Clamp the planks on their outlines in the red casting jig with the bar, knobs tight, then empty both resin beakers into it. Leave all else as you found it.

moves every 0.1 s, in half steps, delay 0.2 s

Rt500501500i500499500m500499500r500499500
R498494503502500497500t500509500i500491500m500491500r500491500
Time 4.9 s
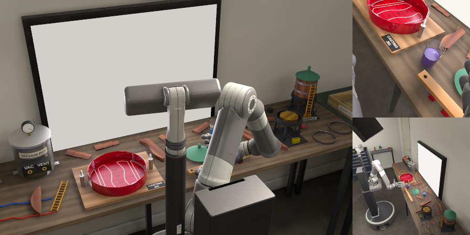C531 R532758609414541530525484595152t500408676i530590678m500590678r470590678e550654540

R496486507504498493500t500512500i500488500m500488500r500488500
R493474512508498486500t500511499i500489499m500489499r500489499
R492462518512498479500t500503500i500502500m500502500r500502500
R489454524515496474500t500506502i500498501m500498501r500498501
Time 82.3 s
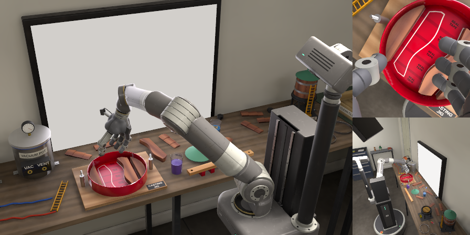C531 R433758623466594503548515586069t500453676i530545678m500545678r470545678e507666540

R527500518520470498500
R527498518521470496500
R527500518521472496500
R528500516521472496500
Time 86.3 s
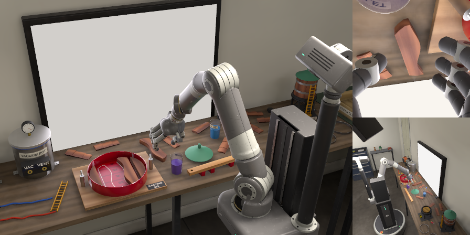C531 R489775660471591530408482464069t500453676i530545678m500545678r470545678e539650568

R490508517493500496500t500504500i500496500m500496500r500496500e466518515
R479518536484498491500t500505500i500495500m500495500r500495500
R468530555479498485500i500495500
R466534566473498482500i500499500m500499500r500499500
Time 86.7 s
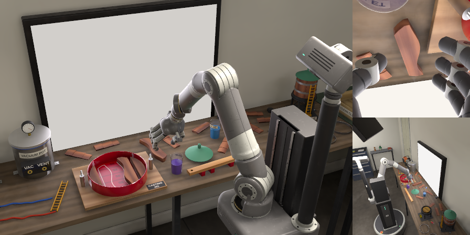C531 R487777663473593525408483465065t500455676i530543678m500543678r470543678e533654571

R465536565473498482500t500507499i500497500m500497500r500497500
R467536562474500485500t500503500i500498500m500498500r500499500
R471532550479500488500t500500501i500499500m500499500
R478530538484500491500t500498501
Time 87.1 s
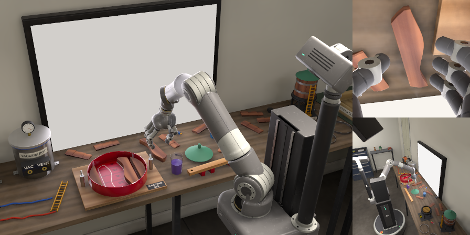C531 R480785677486599505406489467056t500460675i530540678m500540678r470540678e517673589

R486530520491500495500t500498500
R495530509
R499528502
R501528498
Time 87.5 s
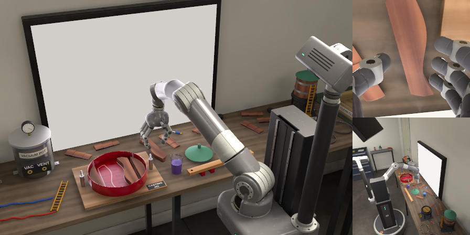C531 R477791682491600496406491467058t500458676i530540678m500540678r470540678e513685599

R501526498501500498500
R502520501502500497500
R503514502503500495500
R506510501502500492500
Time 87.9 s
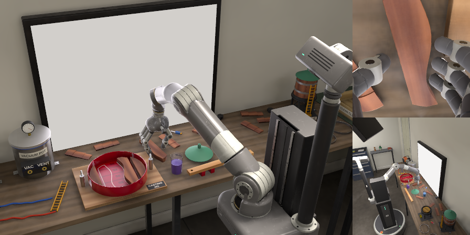C531 R477797682493600497406492467059t500458676i530540678m500540678r470540678e512687599

hold
hold
R502500501
Rt500506500i500494500m500494500r500494500
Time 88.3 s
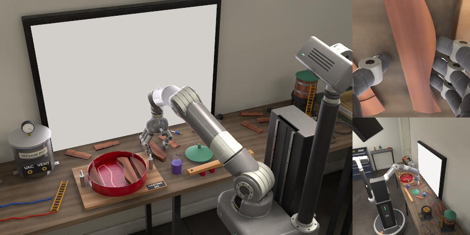C531 R478799683496600498406496467059t500458676i530540678m500540678r470540678e511688599

Rt500512500i500488500m500488500r500488500
Ri500488500m500488500r500488500
Rt500501500i500499500m500499500r500499500
Rt500505499i500498499m500498499r500498499
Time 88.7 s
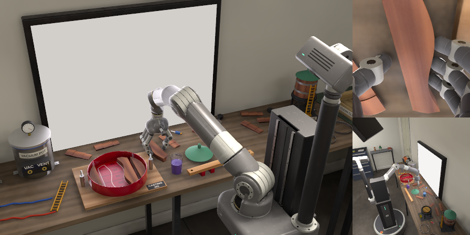C531 R478799683496600498406496467046t500464676i530533678m500533678r470533678e511688599

Rt500510498i500496499m500496499r500496499
Rt500515496i500492498m500492498r500492498
hold
Ri500492498m500492498r500493498
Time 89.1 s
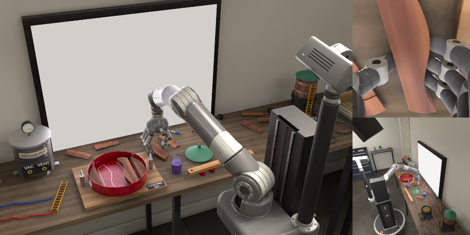C531 R478799683496600498406496467039t500468676i530531678m500530678r470530678e511688599

hold
Rr500493499
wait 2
R500490500
R500480500
R501464498501498498500
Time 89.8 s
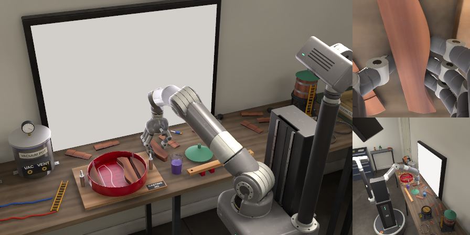C531 R478798683496600498406496467038t500468675i530530678m500530678r470530678e511688599

R501450498
R498434496502502501500
R495420493502504504500e507464472
R491408483504508505500e509456461
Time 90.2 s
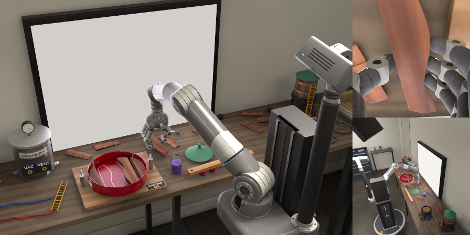C531 R478785682496600500405496468038t500468675i530530678m500530678r470530678e513683596

R487404479506512506500
R484406472508516507500
R481414466508518509500
R476430458509520512500
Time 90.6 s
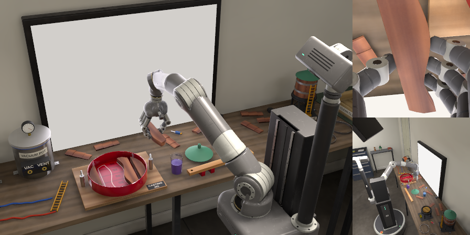C531 R475765677491599506403492477038t500468675i530530678m500530678r470530678e516672586

R475448455511522513500
R473472454512526516500
R469488450511526518500
R470496448511526520500
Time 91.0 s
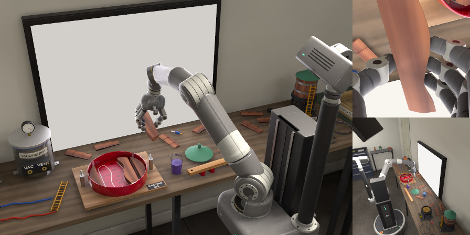C531 R469756669482597515402484491038t500468675i530530678m500530678r470530678e521661572

R468500447511526520500
R468500444507528520500
R467500446502528520500
R465500445499526518500
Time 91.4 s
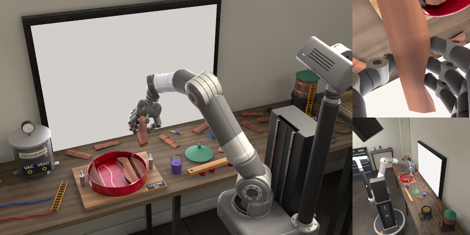C531 R462755658472592527406469510038t500468675i530530678m500530678r470530678e526654559

R464500442493528517500e502494457
R461500440488528514500
R459502439485528514500
R461502440483530513500
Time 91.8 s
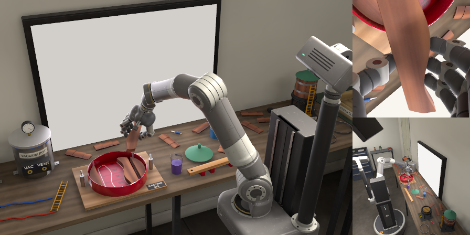C531 R454755645467590530415458531038t500468675i530530678m500530678r470530678e527653550

R462504441482528511500
R463508444484526512500
R466510450487522511500
R477508464489518507500
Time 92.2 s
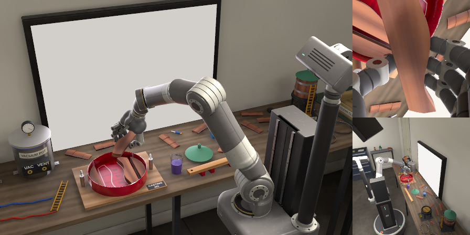C531 R445756632464590526428456554038t500468675i530530678m500530678r470530678e525653543

R485506475490518506500
R491504488481542512500
R498502496470570520500e475516472
R500500500465584524500
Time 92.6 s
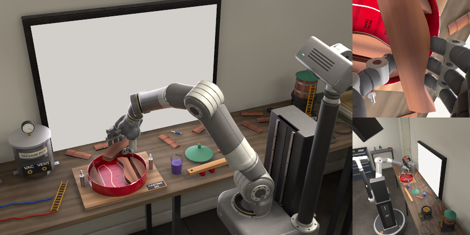C531 R441758626463590524446458573038t500468675i530530678m500530678r470530678e523655539

R500500500465586524500
R502500501464586523500
R500500500464586523500
R498500499465586524500
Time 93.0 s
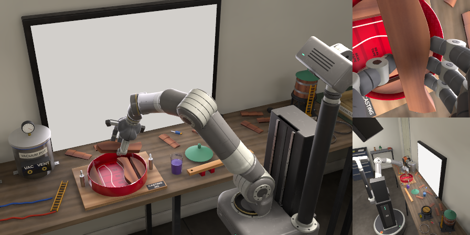C531 R441758626463590524510478597038t500468675i530530678m500530678r470530678e516659532

R500500500465586524500
R502500501465586524500e463538465
R500500500465586524500
R498500499464586523500
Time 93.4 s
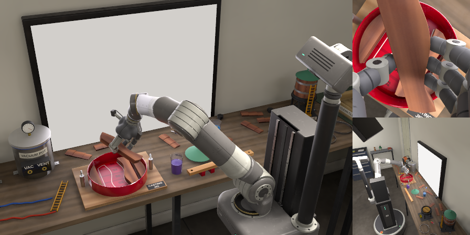C531 R441758626463590525569509571038t500468675i530530678m500530678r470530678e509667525

R500500500466580522500
R502500501480550514500
hold
R500498500
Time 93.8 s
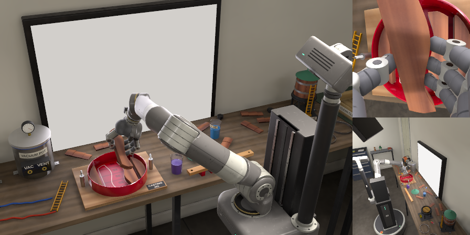C531 R441758626463589525592533520038t500468675i530530678m500530678r470530678e503674520

hold
R500500500498500499500
R496508500496500495500
R489516498494500490500
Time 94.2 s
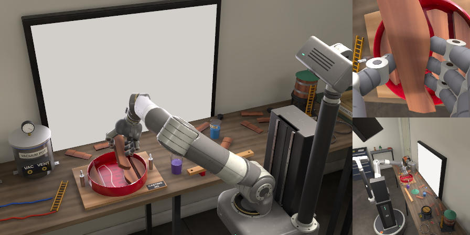C531 R441758626463590524592533520038t500468675i530530678m500530678r470530678e503674520

R481528496491500483500
R473536494486500476500
R470544496484500472500
R467550497482500471500
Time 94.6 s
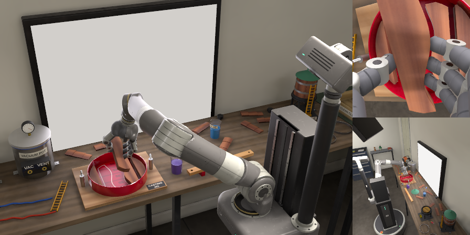C531 R437764625475595518596522518038t500468675i530530678m500530678r470530678e496680525

R470552496482500471500
R472552496484500472500
R477554496487500479500
R483554497492500486500
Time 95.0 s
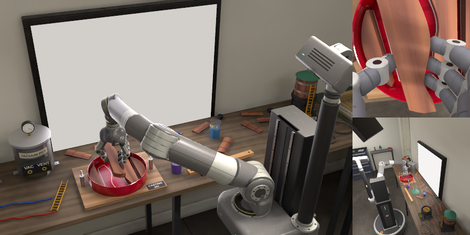C531 R431775624497600505599502516038t500468675i530530678m500530678r470530678e486693538

R490552497495500493500
R497550498
R500542500
R500532500
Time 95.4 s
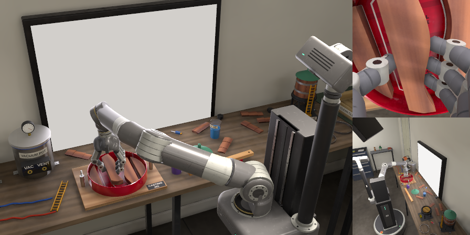C531 R429788623505600501599495516038t500468675i530530678m500530678r470530678e482701543

R500522500
R500512500
Rm500493499r500492498
hold
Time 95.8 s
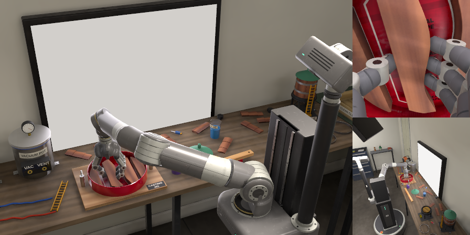C531 R429793623504600501599496516038t500468675i530530678m500530678r470530678e481704543

hold
R500500500t500509498i500494499m500495499r500494499
Rt500503500i500498500m500498500r500498500
Rt500499500i500501500m500501500r500501500
Rt500498500i500502500m500502500r500502500
Rt500497500i500504500m500504500r500504500
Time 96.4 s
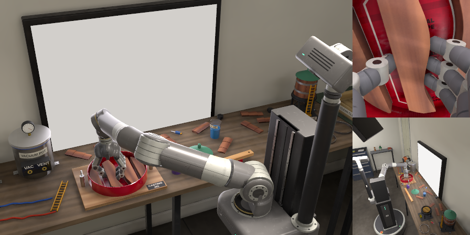C531 R429793623504600501599496516040t500467676i530531678m500531678r470531678e481704543

hold
Rt500498500r500503500
Rt500498500m500502500r500502500
Rt500498500
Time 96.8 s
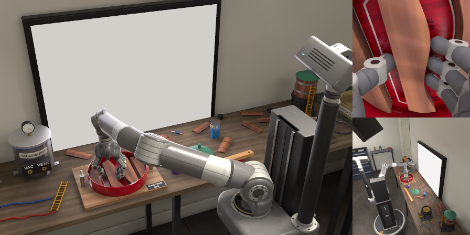C531 R429793623504600501599496516047t500464676i530535678m500534678r470535678e481704543

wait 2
R502496501500500504500
R502494501497500512500e505488491
R504490500496500519500
R504488500495500525500
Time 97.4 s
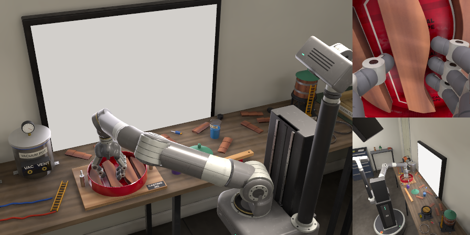C531 R429792623498600500599502516048t500463676i530535678m500535678r470535678e482702542

R503486499495498529500
R501486498495498532500
R496490495495500529500
R490492494496500523500
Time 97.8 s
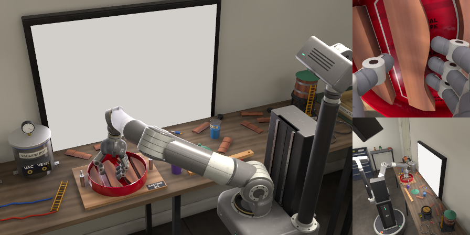C531 R429789623479598496596522516049t500463676i530535678m500535678r470535678e486693541

R487496495499500513500
R486498492499500506500
R488500493498500503500
R492500498
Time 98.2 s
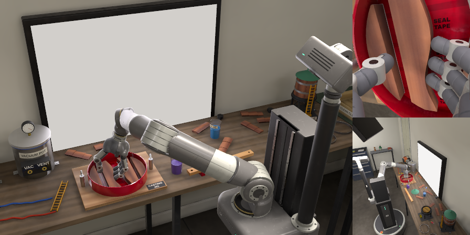C531 R426788622467594494593533516049t500463676i530535678m500535678r470535678e488689541

hold
hold
hold
R503492502
R506482501501500498500
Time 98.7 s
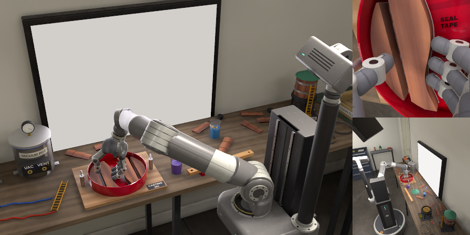C531 R425788621467594494593534516049t500463676i530535678m500535678r470535678e488690542

R510464503502500497500
R510446503502500492500
R513426505503502488500
R519416507502502485500t500496500i500504500m500504500r500504500
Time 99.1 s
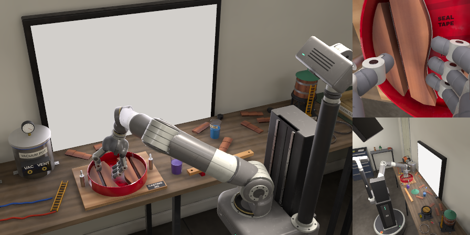C531 R427783622468595495593532516049t500463676i530535678m500535678r470535678e490686541

R535428507503506488500t500489500i500511500m500511500r500511500
R552446509502512492500m500510500r500510500
R575466511502518497500e523472476
R593484515500524500500i500503500e526472471
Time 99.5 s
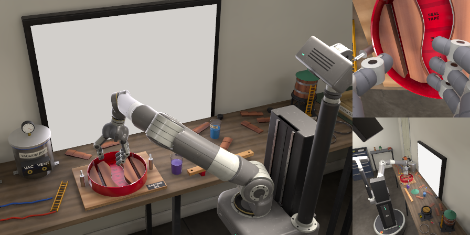C531 R435765624477597498597523511063t500456676i530543678m500543678r470543678e494680538

R602494515501526503500
R605498515500526504500
R608500514500526504500
R608500514499524506500
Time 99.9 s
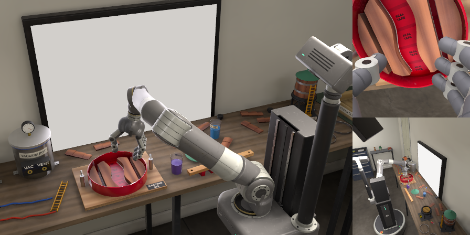C531 R453763627475597503597525496069t500453676i530545678m500545678r470545678e501673533

R607498516499524506500
R607498516499526506500
R607500516500526504500
R605500515500526504500e520482502
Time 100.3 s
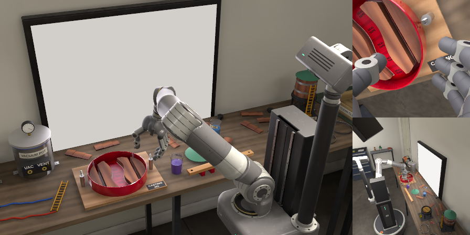C531 R480763630470595508592531475069t500452676i530545678m500545678r470545678e509666531

R607498516500526504500e517484507
R607498516498526503500e517484514
R605498515496526502500e516486521
R605498515496524500500
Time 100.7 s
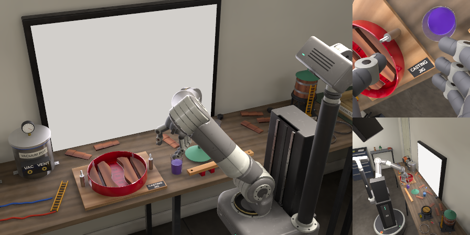C531 R501762633468594513584534459069t500452676i530545678m500545678r470545678e513661533

R606500517496524500500
R605500519497526498500
R605498519497526498500
R603498518498526496500
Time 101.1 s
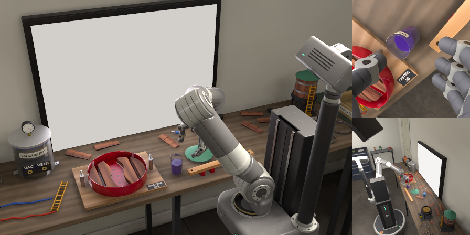C531 R524762637469594516574534443069t500452676i530545678m500545678r470545678e517658540

R604498521499526497500
R604498521501526498500
R604498516502526497500e520492542
R603498513502526497500e521492540
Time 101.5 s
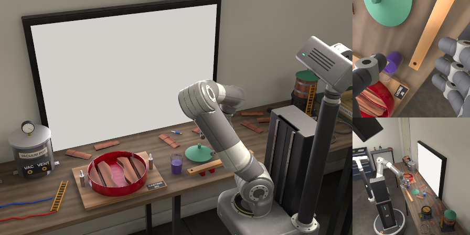C531 R547762641474594521562533429069t500452676i530545678m500545678r470545678e521656550

R596498509501524498500e522494538
R587500506501522498500e519496534
R565500503501518498500e514496524
R543498502501512498500e509498517
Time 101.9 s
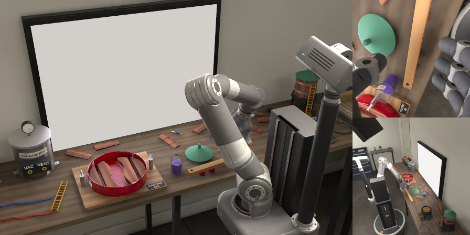C531 R569762644479594526548533418069t500452676i530545678m500545678r470545678e526654559

R521498503e502500508
R506500501e499502502
Re497502498
hold
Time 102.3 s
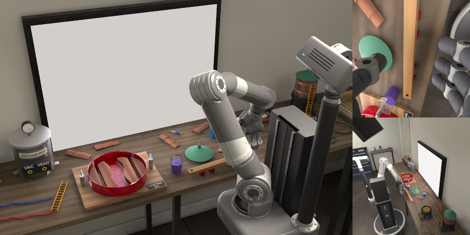C531 R578761644481594528542533415069t500452676i530545678m500545678r470545678e528654561

R499502502t500504500i500496500m500496500r500496500
R492510502495500497500t500512500i500488500m500488500r500488500
R482520503492500493500t500501500i500499500m500499500r500499500
R468534507487500490500t500507499i500497499m500497499r500497499
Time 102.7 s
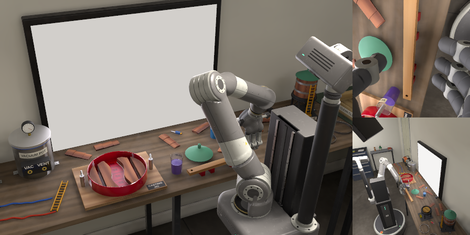C531 R577762644482594527542533415067t500454676i530544678m500544678r470544678e527654562

R458544508484500488500t500503500i500496500m500496500r500496500
R452554511480500486500t500505500i500495500m500495500r500495500
R445560512479500485500t500505500i500495500m500495500r500495500
R446560513478500487500i500499500m500498500r500498500
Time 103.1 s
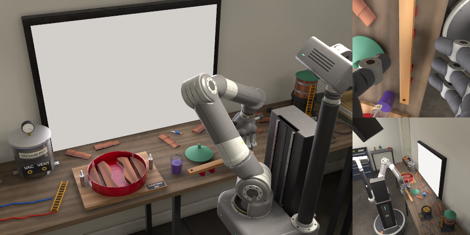C531 R569772646491598515544517412052t500461676i530537678m500537678r470537678e516663567

R453560510479500488500t500511498i500494499m500494499r500494499
R464556507487500490500t500504500i500498500m500498500r500498500
R475550504492500493500t500510498i500494499m500494499r500494499
R487542502495500497500t500497501i500501501m500501501r500501501
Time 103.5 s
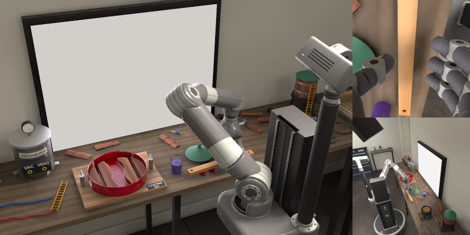C531 R558785648501600500545500411041t500468675i530533678m500532678r470532678e505676575

R495534501m500501500r500501500
R500524500
R501516498i500501500
R500508500t500498500
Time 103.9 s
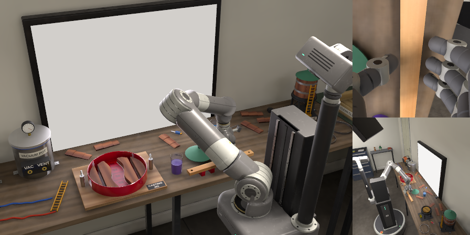C531 R556793648502600497545497411041t500467676i530533678m500532678r470532678e502681578

hold
hold
Rt500504500i500495500m500496500r500496500
Rt500512500i500488500m500489500r500489500
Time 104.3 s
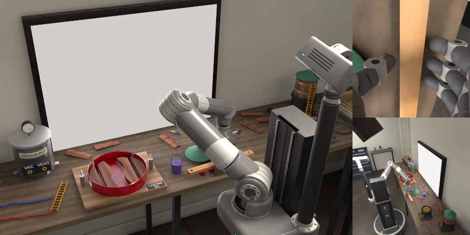C531 R557794648502600498545497411044t500465676i530533678m500533678r470533678e502682579

Ri500488500m500489500r500489500
Rt500501500i500499500m500500501r500500501
Rt500505498i500498499m500498499r500498499
Rt500512495i500494497m500495498r500495498
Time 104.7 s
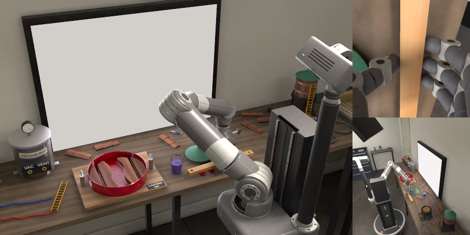C531 R557794648502600498545497411028t500473676i530524679m500524678r470524678e502682579

Rt500522492i500487496m500488496r500488496
Rm500489497r500488497
Rm500489497
hold
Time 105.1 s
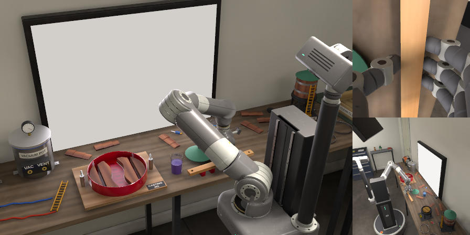C531 R557794648502600498545497411024t500476675i530523678m500524677r470524678e502682579

hold
R500490500
R500478500
R500462500
R498448499
